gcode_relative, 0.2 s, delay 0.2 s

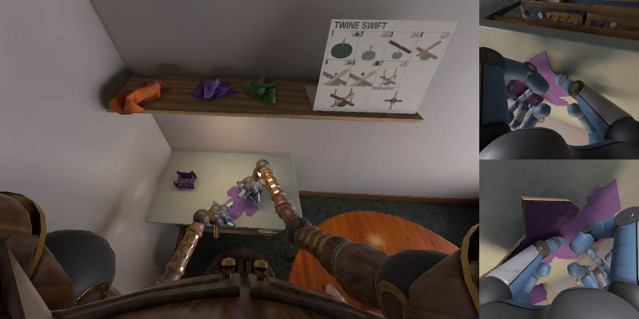R 530 -8 814, -36 35 -87, -63 60 50, 12, tips 0 3 176, 35 0 132, 0 34 132, -35 0 132. L 416 99 820, 36 -34 -87, -63 60 -50, 17, tips 0 3 180, 34 0 132, 0 -34 132, -34 0 132. Base. Camera 105 5 1850, 58 3 -81, 5 -100 0

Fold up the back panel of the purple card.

T1 G91 G1 X0.0 Y0.0 Z0.0 A0.0 B0.0 C0.0 S30.4
T1 M100 (thumb) 0.0 -1.9 0.5
T2 G91 G1 X5.4 Y-4.8 Z16.5 A0.0 B0.0 C0.0 S5.0
